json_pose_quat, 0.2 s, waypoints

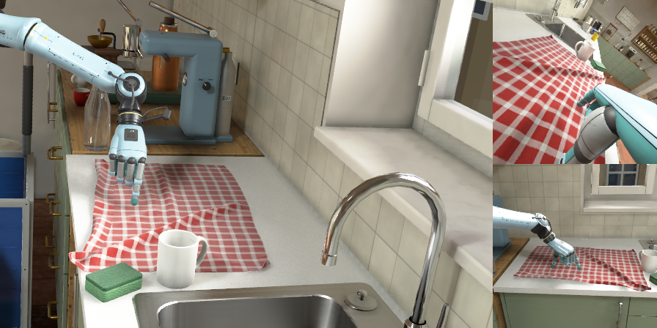R 625 533 23, 1 0 -100, 99 -11 1, 83, tips 17 -13 147, 18 124 148, 8 52 88, -12 48 79, -25 47 71. Camera 2248 284 711, -89 30 -34, 28 95 11
{"arm": {"position": [0.625, 0.533, 0.023], "rotation": [0.003, 0.745, 0.667, 0.001], "gripper": 0.083, "thumb": [0.017, -0.013, 0.147], "index": [0.018, 0.124, 0.148], "middle": [0.008, 0.052, 0.088], "ring": [-0.012, 0.048, 0.079], "little": [-0.025, 0.047, 0.071]}}

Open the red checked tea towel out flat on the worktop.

{"arm": {"position": [0.625, 0.534, 0.015], "rotation": [0.001, 0.744, 0.668, 0.002], "thumb": [0.018, -0.013, 0.147], "middle": [0.008, 0.051, 0.088]}}
